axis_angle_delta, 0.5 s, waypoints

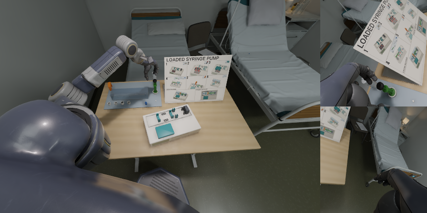R 381 -449 1159, 0 0 -100, 100 0 0, 96, tips 15 -12 123, 21 106 124, 4 106 125, -13 107 122, -28 104 102. L 563 320 1060, -1 0 -100, -98 21 1, 52, tips 15 -14 124, 24 -80 126, 6 -80 126, -10 -40 66, -21 -39 59. Base. Head 26 54. Camera 98 32 1495, 52 26 -81, 44 -90 0

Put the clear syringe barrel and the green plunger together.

right position: 0.0 0.0 0.0
left position: 11.2 4.6 -2.9; rotation: 0.01 -0.05 1.00 13.3; gripper: 5.2; thumb: 0.0 0.1 0.0; middle: 0.0 0.0 0.0; ring: 0.0 0.0 0.0; little: 0.0 0.0 0.0
base: 0.0 0.0 0.0
